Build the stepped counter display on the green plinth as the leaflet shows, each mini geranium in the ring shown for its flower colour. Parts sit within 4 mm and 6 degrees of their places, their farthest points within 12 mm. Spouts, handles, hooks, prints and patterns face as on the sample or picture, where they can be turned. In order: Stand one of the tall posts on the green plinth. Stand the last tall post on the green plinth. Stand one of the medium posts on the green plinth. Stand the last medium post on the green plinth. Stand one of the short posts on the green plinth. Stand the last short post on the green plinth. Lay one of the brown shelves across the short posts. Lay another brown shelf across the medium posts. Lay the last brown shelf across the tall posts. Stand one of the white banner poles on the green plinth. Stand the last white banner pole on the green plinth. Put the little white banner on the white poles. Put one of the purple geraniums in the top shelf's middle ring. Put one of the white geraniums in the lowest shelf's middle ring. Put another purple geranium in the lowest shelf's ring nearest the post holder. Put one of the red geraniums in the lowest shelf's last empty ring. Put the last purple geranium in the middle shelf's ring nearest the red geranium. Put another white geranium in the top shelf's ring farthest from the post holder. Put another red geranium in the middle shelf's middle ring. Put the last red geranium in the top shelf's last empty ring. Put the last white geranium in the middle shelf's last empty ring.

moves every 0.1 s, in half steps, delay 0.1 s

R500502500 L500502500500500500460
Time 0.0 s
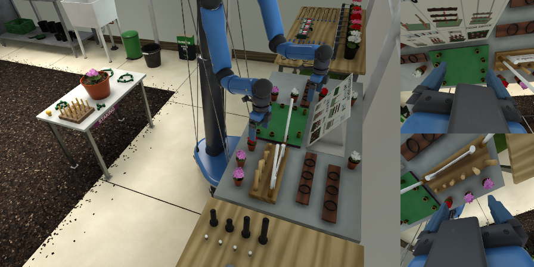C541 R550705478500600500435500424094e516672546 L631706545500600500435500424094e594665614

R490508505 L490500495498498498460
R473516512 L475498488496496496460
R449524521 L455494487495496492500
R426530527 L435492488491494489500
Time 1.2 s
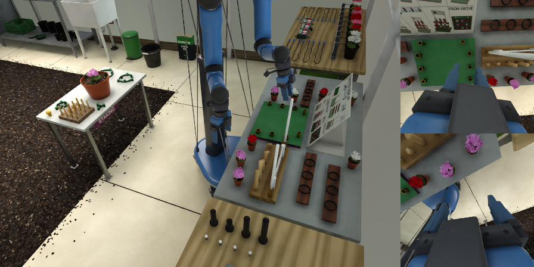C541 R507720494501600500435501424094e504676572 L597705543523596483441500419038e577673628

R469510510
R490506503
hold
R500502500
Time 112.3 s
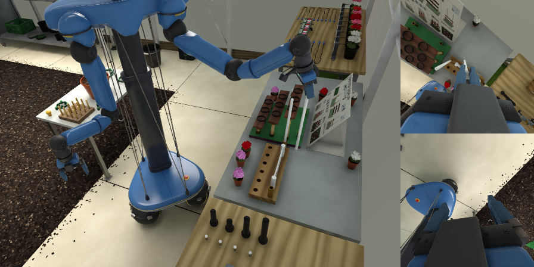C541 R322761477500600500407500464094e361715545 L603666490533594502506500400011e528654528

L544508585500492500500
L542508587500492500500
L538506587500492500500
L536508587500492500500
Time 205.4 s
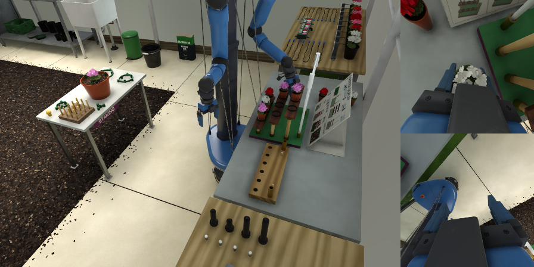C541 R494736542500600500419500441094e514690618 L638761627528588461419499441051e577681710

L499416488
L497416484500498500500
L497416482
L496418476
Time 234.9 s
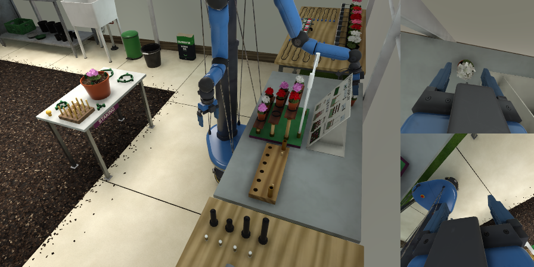C541 R494736542500600500419500441094e514690618 L722749610527596488460500408072e637679657

hold
hold
L500520500
L502538500500500500496
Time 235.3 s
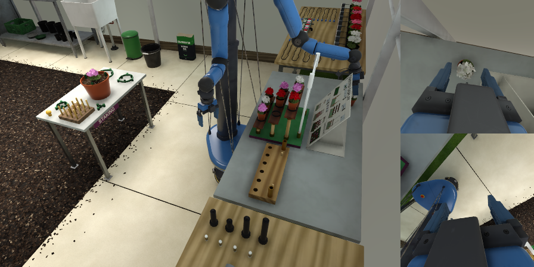C541 R494736542500600500419500441094e514690618 L722749610527595488460500408072e638679657

L502550500
L502554500
L502556500500500500496
L502556500
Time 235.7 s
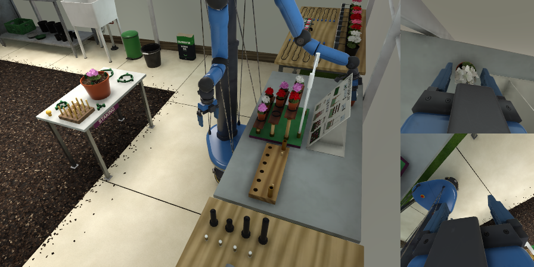C541 R494736542500600500419500441094e514690618 L722760610527596488460500408065e641677655

L500550500500500500496
L502538500
L502522500498500500496
hold
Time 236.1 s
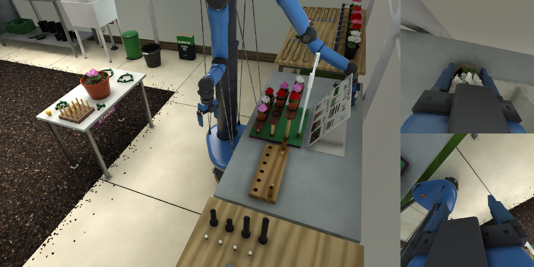C541 R494736542500600500419500441094e514690618 L722769610527596488460500408057e647672651

L498502500500500500496
L500502500
L500504500500500500496
hold
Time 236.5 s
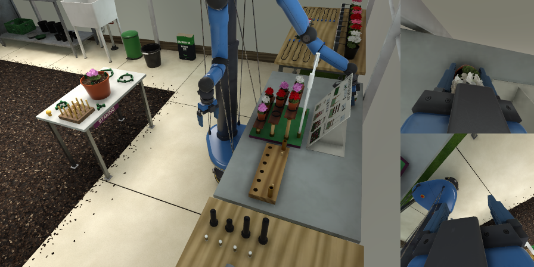C541 R494736542500600500419500441094e514690618 L722769610527595488460499408052e647672651

hold
hold
L500486500500502500496
L500468500500506500500
L496460504500514500500
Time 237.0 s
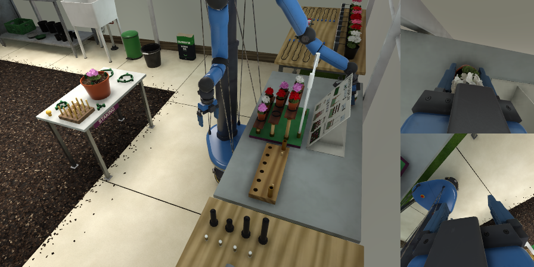C541 R494736542500600500419500441094e514690618 L722767610527596488459500409051e646673652

L487458507500522500500
L479454515500528500500
L473448520500530500500
L466446524500532500500
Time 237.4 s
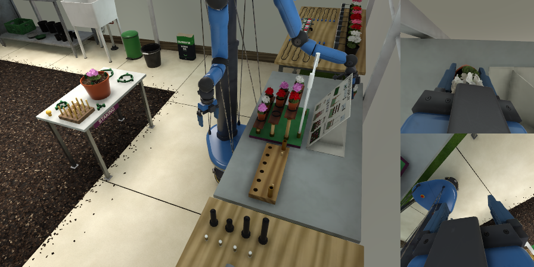C541 R494736542500600500419500441094e514690618 L719756613524595483443500418051e638679658

L462444526500532500500
L460444527500532500500
L456446529500532500500
L446446525500530500500
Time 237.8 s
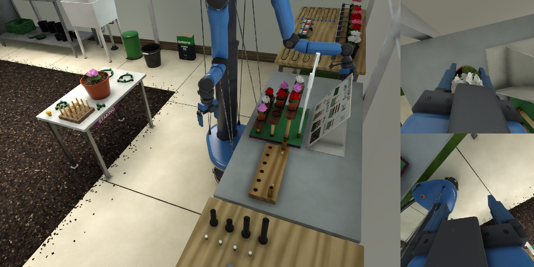C541 R494736542500600500419500441094e514690618 L710743619520595477425500434051e627685665

L437448520500530500500
L429452513500528502500
L421456507500526502500
L416460502500524500500
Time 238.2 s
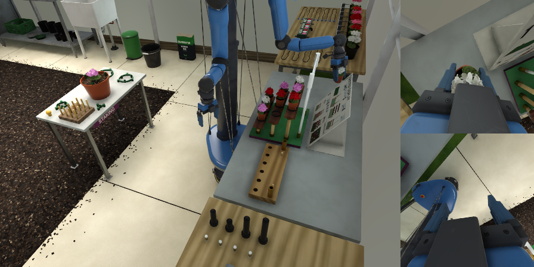C541 R494736542500600500419500441094e514690618 L695731623514595473412500452051e617688671

L412464498500522500500
L410468492500520502500
L410472490500516502500
L411476488500514500500
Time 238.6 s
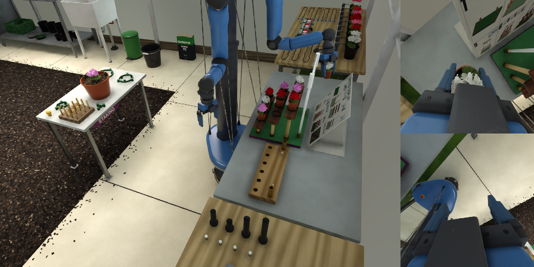C541 R494736542500600500419500441094e514690618 L676723622510595471406500467051e604690676

L409478484500512500500
L409478482500508502500
L409480482500504502500
L411482480
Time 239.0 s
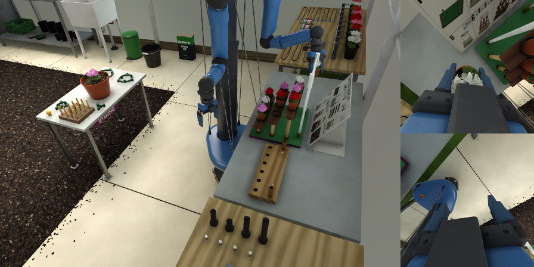C541 R494736542500600500419500441094e514690618 L655717619508595471403500474051e594690683

L411482476
L412482470500496502500
L414482466500494502500
L416484460498490502500
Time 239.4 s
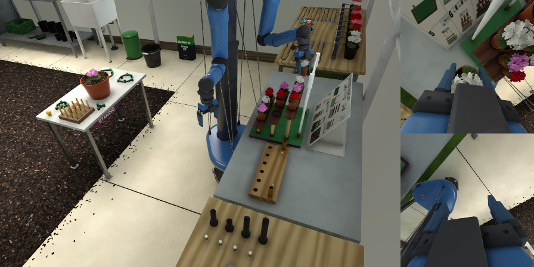C541 R494736542500600500419500441094e514690618 L635712614508596472404500473051e591689692

L419486455498488502500
L423486449500486500500
L426486443500482500500
L432486435500478502500
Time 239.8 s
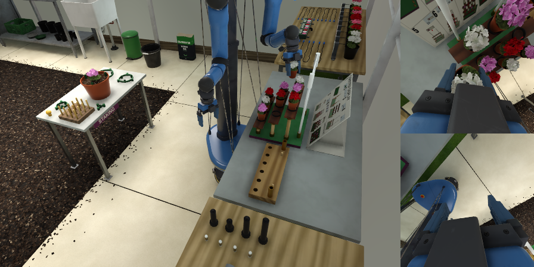C541 R494736542500600500419500441094e514690618 L618708604512595472407501464051e597689691

L439488430500476502500
L445490424500474502500
L451492421498472502500
L459494419498470500500
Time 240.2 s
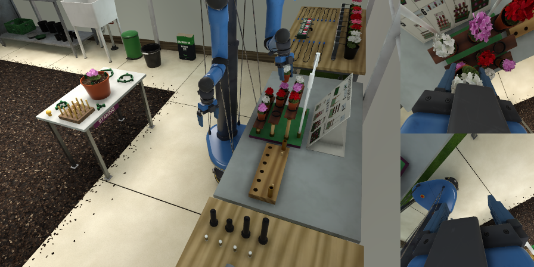C541 R494736542500600500419500441094e514690618 L605705588516595475416500446051e600690675

L465500420500470500500
L469506424500468500500
L473514430498468500500
L476524438498468502500
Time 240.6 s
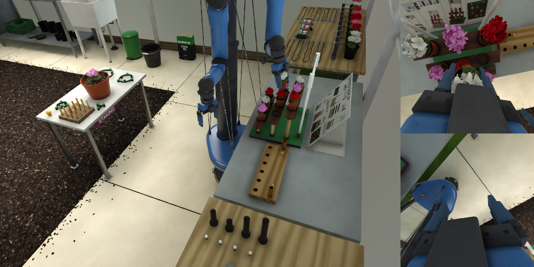C541 R494736542500600500419500441094e514690618 L597705571522595480431500427051e596687655

L479532447500468502500
L483540457500470500500
L486548465498470500500
L488554473498468500500
